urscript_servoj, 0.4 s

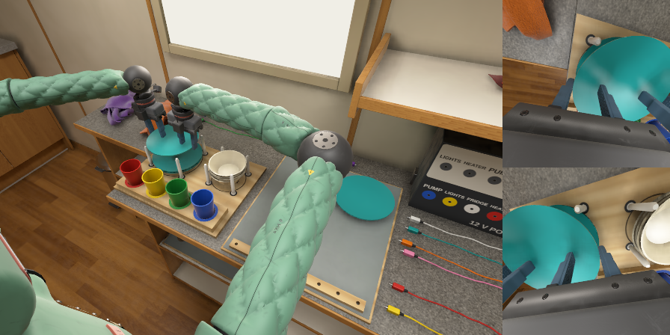R joints 100 4 -93 86 -80 83 -98, 723 271 120, 0 8 -100, 0 -100 -8, 45. L joints 116 65 -114 108 -77 84 -140, 721 415 120, 0 -8 -100, 1 -100 8, 45. Torso joints 508. Base. Camera 137 -334 765, 62 37 -69, 49 -87 -3
servoj([1.7410, 0.0634, -1.6308, 1.4995, -1.3976, 1.4521, -1.7131]) # right
rq_move(151) # right
servoj([2.0295, 1.1429, -1.9881, 1.8904, -1.3461, 1.4635, -2.4363]) # left
rq_move(150) # left
set_torso([0.508])
set_base([0.000, 0.000, 0.0000])

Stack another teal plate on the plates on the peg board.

servoj([1.7210, 0.0653, -1.6402, 1.5058, -1.4149, 1.4298, -1.7128]) # right
rq_move(154) # right
servoj([2.0018, 1.1398, -1.9890, 1.8937, -1.3571, 1.4329, -2.4319]) # left
rq_move(153) # left
set_base([0.000, 0.000, -0.0002])
